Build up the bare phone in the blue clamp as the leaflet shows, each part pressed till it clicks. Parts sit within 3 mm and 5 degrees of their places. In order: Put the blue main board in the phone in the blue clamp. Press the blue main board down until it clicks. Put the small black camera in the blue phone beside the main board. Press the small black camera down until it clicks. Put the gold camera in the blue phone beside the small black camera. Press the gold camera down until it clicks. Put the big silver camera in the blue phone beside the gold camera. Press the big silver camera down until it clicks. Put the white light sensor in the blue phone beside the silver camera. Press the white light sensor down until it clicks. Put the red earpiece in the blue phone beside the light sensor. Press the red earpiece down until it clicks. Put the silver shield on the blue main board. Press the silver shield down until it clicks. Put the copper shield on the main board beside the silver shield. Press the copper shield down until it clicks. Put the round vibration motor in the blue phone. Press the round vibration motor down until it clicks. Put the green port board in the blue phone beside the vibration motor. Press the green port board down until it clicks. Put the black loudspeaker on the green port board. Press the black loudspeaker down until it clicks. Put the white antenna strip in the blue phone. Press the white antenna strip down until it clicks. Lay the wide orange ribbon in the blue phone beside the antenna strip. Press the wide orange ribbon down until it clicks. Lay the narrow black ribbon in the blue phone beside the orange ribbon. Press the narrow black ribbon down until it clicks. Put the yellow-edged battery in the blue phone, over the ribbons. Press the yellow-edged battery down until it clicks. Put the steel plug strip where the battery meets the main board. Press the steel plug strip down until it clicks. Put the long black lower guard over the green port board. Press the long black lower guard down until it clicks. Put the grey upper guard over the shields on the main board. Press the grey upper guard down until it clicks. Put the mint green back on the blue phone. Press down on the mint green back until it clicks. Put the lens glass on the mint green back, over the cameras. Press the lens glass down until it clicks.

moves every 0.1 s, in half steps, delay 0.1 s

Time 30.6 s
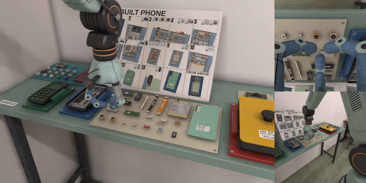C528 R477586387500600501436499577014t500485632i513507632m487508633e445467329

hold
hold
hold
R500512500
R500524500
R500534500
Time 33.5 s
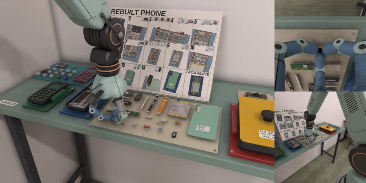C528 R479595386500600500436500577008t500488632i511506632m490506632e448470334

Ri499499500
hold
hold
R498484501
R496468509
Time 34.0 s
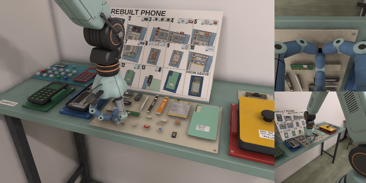C528 R479595386500600500436500577008t500488632i511506632m490506632e448470334

R483460532
R469464557
R457478578
R451494593
R447500597
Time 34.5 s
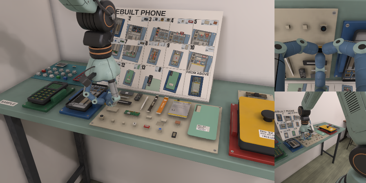C528 R472587397500600500436500577008t500488632i511506632m490506632e444470335

R448500595
R450500591501502502500
R455502584
R462508569
R469514554
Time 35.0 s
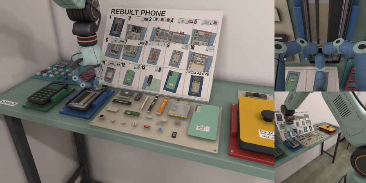C528 R458587423500600499437501577008t500488632i511506632m490506632e441480350

R483520532
R495522512
R499514503
hold
hold
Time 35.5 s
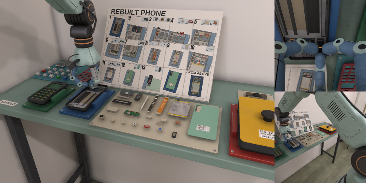C528 R454591430500600500437500577008t500488632i511506633m490506632e440486356

hold
Rm501500500
Rt500499500i499500500m500499500
R500500500t500498500i502501500m498501500
Rt500497500i503502500m497502500
hold
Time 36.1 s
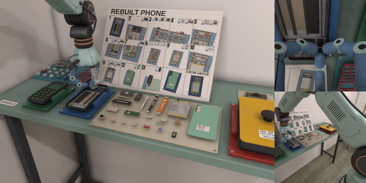C528 R454591430500600500437500577009t500487632i511506633m489505632e440486356

hold
hold
hold
R500492500
R500478500
R500470500
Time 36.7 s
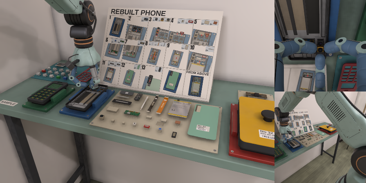C528 R454590430500600500437500577015t500485632i514508633m487507632e440486356

R500470500
R501480502
R501492502
hold
hold
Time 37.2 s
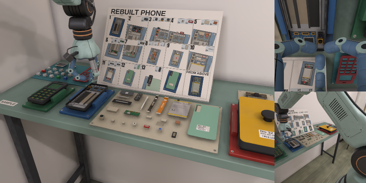C528 R454584431500600500437500577015t500485632i514508633m487507632e439484354

R500502500t500505500i496497500m504498500
R500508500
R500512500i496497500m504498500
R500512500t500504500i495498500m504498500
R499510498t500504501i495498500m504498501
R499510498502500499500t500504500i495498499m504498500
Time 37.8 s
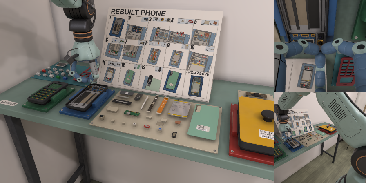C528 R454587431500600500437500577005t500490632i509505633m491505632e440485355

R500510500i498499499
R500510500t500503498i496497497m504498497
R500512500
R500512500
R500512500
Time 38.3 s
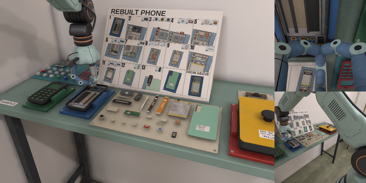C528 R454590430500600500437500577000t500493633i507504633m493504633e440485355

R500512500
R500512500
R500516500
R502518499i496498498
R502522499
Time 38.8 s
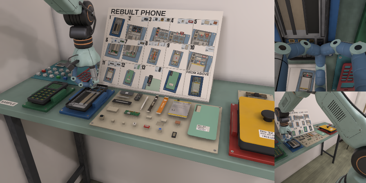C528 R454591431500600501437499577000t500493632i507504632m493504632e440486356

R502528499m504498499
R502532499t500504498i492496496m507496496
R501502502t500506497i489494494m510494494
hold
hold
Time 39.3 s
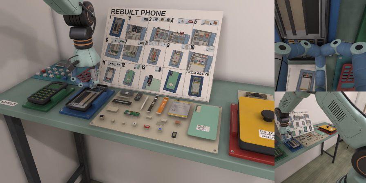C528 R454591431500600501437499577000t500494631i507503632m493504632e440486356

R501504497
hold
hold
R501492497
R501480497t500502499i495498497m505498497
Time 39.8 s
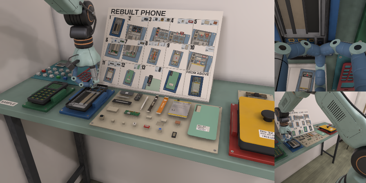C528 R454591431500600501437500577000t500494632i507503632m493504632e440486356

R501482497t500501499i497500498m503499498
Rt500501499
Rt500501499
hold
R500498500
R503490492t500499500i499501499m500500499
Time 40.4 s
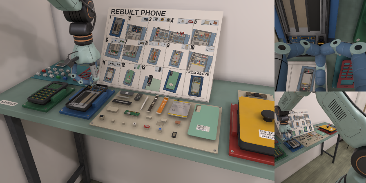C528 R454588430500600501437500577000t500493632i507504633m493504633e440485355

R509484478t500494501i504503500m496502500
R518488452t500491501i507505500m493504500
R529494429
R533498411t500496500
R535500403i502500500
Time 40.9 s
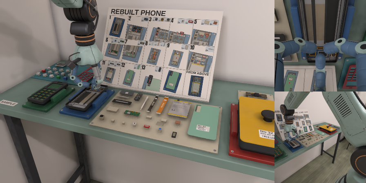C528 R459586418500600501437499577015t500484633i513508632m487508632e441478348

R535500403m499500500
R534500413
R529500424t500501500
R524500438
R517500455
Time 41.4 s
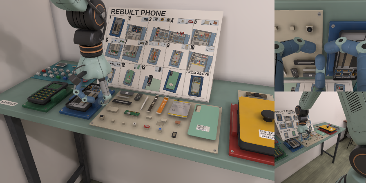C528 R468586394500600501437499577016t500484633i514508632m486508633e442468333

R513500469
R507500483
hold
hold
hold
R498512501
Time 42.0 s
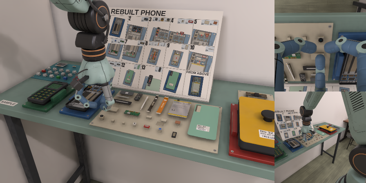C528 R470586389500600501436499577016t500484633i514508632m486508633e442466329

R498524501
R501534502
R501536502
R500530500
R500522500500498500500
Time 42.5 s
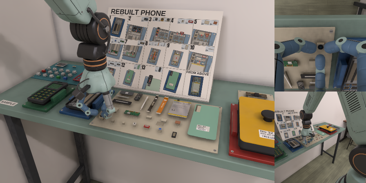C528 R470593389500600500436500577016t500484633i514508632m486508633e444468333

R500512500
hold
hold
Rt500504500i496498500m503498500
Rt500501499i498499499m502499499
Rt500503500i497499500m503498500
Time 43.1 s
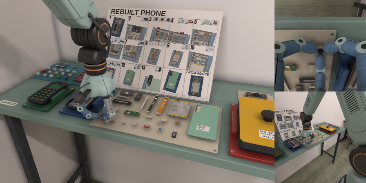C528 R470595389500600500436500577013t500486633i513507633m487507633e445470335

Rt500501499i499499499m501499499
hold
hold
R498486501
R497470506i499500500m501500500
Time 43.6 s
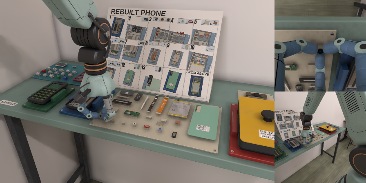C528 R470595389500600500436500577011t500487632i512507632m488506632e445470335

R491462530
R483464554
R475478578
R470492594t500501500
R466498601
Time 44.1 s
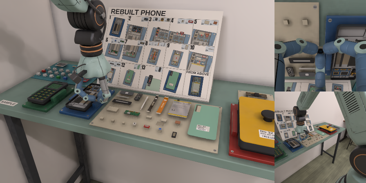C528 R466587403500600500436500577011t500487632i512507632m488507632e442470336

R467500598500502500500
R471502592i498499499m502499499
R473502584
R477506568
R482512552
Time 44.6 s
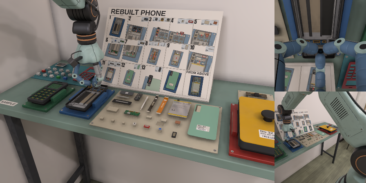C528 R457587428500600499437501577011t500487632i512507632m488507632e441482352

R490520532
R497522513
R499514503
hold
hold
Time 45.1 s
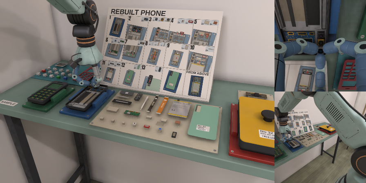C528 R455591434500600500437500577011t500487632i512507632m488507632e440488358

Ri499499499m501499499
Ri499500500m501500500
Rt500499500i501501500m499501500
Rt500496500i503502500m497502500
hold
hold
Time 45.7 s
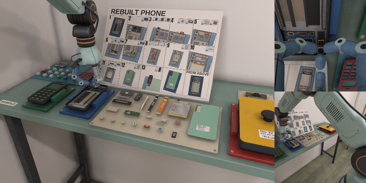C528 R455591433500600500437500577015t500485632i513508632m487508632e440488358

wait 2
R500498500
R500484500
R500470500t500499500
R501470502
R500476504
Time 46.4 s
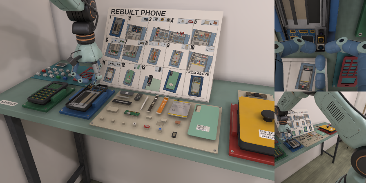C528 R455588434500600500437500577018t500483632i515509632m485509632e440487357

R500486504
hold
hold
hold
R500502500t500505500i496497500m504497500
R500508500
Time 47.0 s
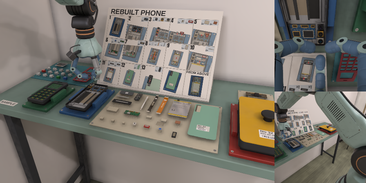C528 R455585434500600500437500577018t500483632i515509632m486509632e440486356

R500512500i496497500m504497500
R500512500t500504500i496498500m504498500
R500510500t500504500i496498500m504498500
R500510500t500504500i496498500m504498500
R499512498t500504500i496497500m504498500
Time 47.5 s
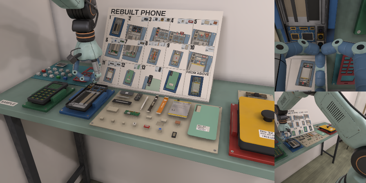C528 R455587434500600500437500577004t500490632i508505633m492505633e440487357

R499512498t500504500i496497500m504498500
R500512500t500501500i499499499m501499499
R500512500t500503498i496498497m504498497
R500512500m505497497
R500512500
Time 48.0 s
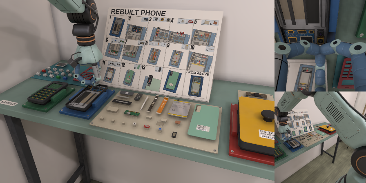C528 R455591434500600500437500577000t500492633i507504633m493504633e440488358

R502514499
R502516499t500504498i494497497m505497497
R499522498t500506496i491495494m508495494
R499526498t500508495i489494492m510494492
R500530500i489494493
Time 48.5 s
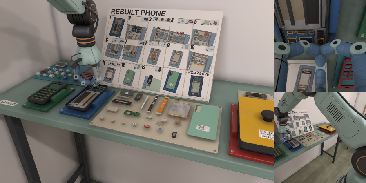C528 R455591434500600501437499577000t500492632i507504632m493504632e440489358

R501502502500500500500
Rm510494495
R502502499m510494493
R499502498498500501500t500506496
hold
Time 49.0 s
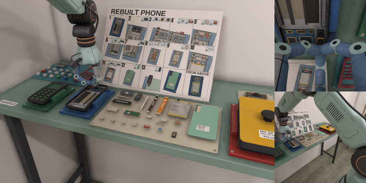C528 R455591434500600501437499577000t500494632i507503632m494504632e440488358

hold
R501490497
R501480497t500502499i494498497m506497497
R500482500t500501499i496499498m504498498
Rt500501499
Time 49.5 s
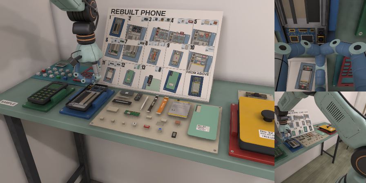C528 R456588434500600500437500577000t500493632i507503633m494504633e440488357

hold
hold
R506492490t500501499i497500498m503498498
R514486479t500497500i501502499m499501499
R529486460t500494500i505504499m495503499
R544494441t500493500i506504500m494504500
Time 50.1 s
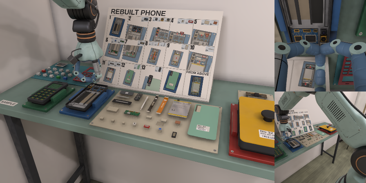C528 R457587432500600500437500577000t500492633i507504633m493504633e441486355

R555498427m495503500
R559500418t500498500
R562500414
R560500415i500500499
R560500415i499500500
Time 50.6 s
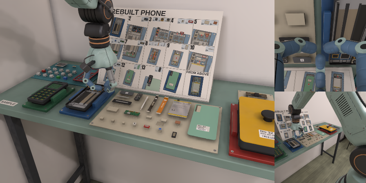C528 R471586412500600501437499577014t500485633i513508633m488508632e445476343

R561498417
R558500421
R554500425499502498500
R547500438
R537500449
